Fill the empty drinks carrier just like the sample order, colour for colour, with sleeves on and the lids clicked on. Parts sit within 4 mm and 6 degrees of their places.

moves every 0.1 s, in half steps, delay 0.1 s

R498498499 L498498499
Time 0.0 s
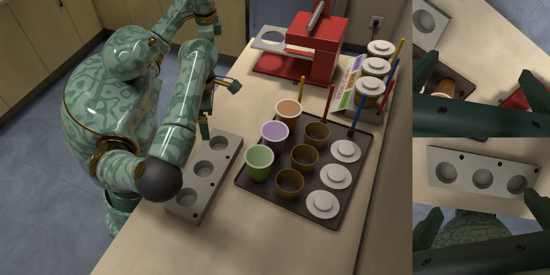C549 R483663398500600499493499400110e462628333 L484660472500600499506500600110e476633538

R498494499 L498496499
R498486501e498490501 L496486501e491484502
R496474501e493476502 L496472501501500498500e483468502
R494462500501500498500e487464503 L494460500e481456501
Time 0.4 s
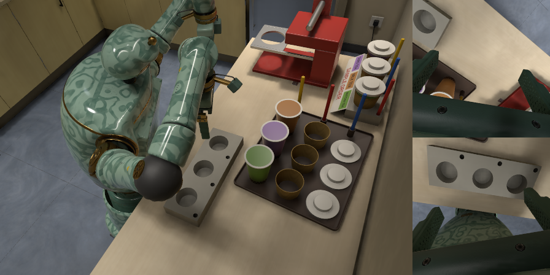C549 R482660398500600500493500400110e461625333 L484657472501600500506500600110e475630538

R494452500e484456504 L496452501e479450501
R498444501e481448507 L498446499e475444500
R500444500e481448509 L498446499e476444498
R498452499e484454506 L498452499e480450499
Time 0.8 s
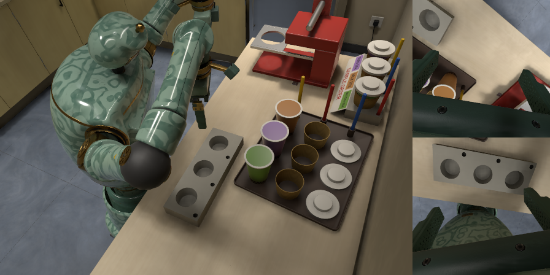C549 R482648398501600500493500400110e457615334 L483646472501600500506500600110e470618537

R498458499e486456507 L500456500e482454499
R500462500e488458505 L500462500e485458500
R499460502e488458505 L500460500e485456500
R499454502e486454507 L500456500e484452498
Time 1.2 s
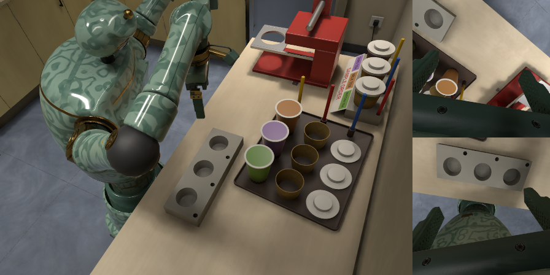C549 R482641398501600500493500400110e455608335 L483638472501600500507500600110e467611537

R498458499e486456505 L498458499e484454498
R498462499e488460505 L498460499e486458498
R500462500e488460505 L500460500e486458498
R502460501e490460506 L502462501e488458499
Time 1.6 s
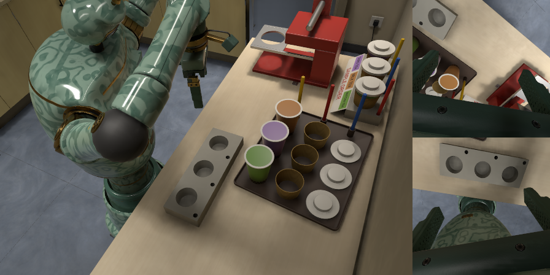C549 R482631398501600500493500400110e451596336 L483628472501600500507500600110e463598536

R500460500e490458506 L500462500e488458499
R500462500e490458506 L500462500e488458499
R502460501e490458506 L500460500e488456497
R502464501e492460506 L502464501e490458497
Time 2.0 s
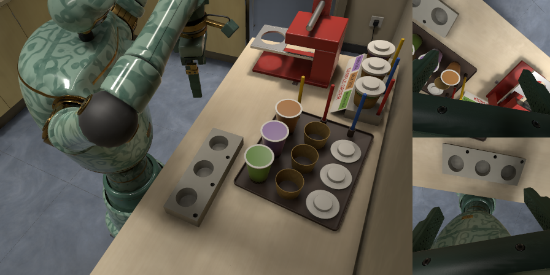C549 R482622398501600500493500400110e449587338 L484619472501600499507500600110e460589535

R500474500e495464503 L502474501e494464500
R501486498499500502500e498478501 L502486501e496476501
R502496499 L500494500500500500500
hold
